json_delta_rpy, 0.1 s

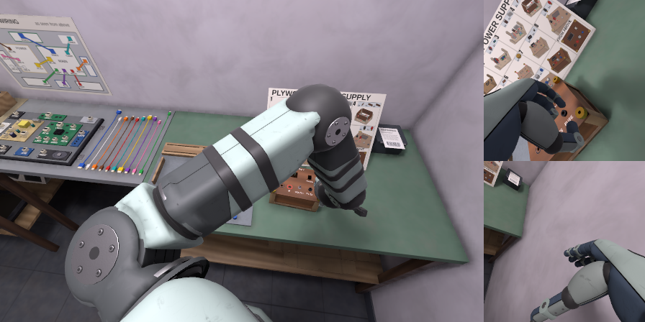R 332 -454 549, 0 0 -100, 100 0 0, 81, tips 13 -10 103, 18 89 104, 3 90 105, -11 90 102. L 542 112 120, -1 0 -100, -89 -45 0, 15, tips 14 -20 91, 14 -59 92, 5 -37 62, -8 -34 55. Base. Head 43 52. Camera 109 50 763, 45 42 -79, 69 -73 0

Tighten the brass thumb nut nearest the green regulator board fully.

{"left": {"position": {"x": 0.6, "y": 0.2, "z": -0.3}}}
